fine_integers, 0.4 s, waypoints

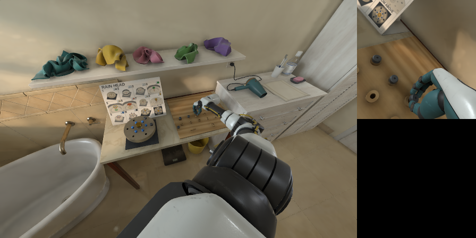R 394 -650 886, 1 0 -100, 97 -25 1, 12, tips 15 34 124, 24 59 125, 6 62 125, -10 40 59, -21 39 54. Base. Head -47 48. Camera 44 -65 1558, 46 -49 -75, -73 -68 0
39400,-65050,88560,24774,19237,40,1163,1511,3383,12359,2358,5938,12536,554,6153,12475,-951,3984,5930,-2099,3943,5379,0,0,0,-8203,8372

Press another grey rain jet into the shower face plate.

41010,-59446,90560,23123,21318,50,26,1796,5759,11350,2111,4572,12028,532,4927,11953,-1050,4163,5673,-2099,4045,5237,-41,11,-1,-8124,8399
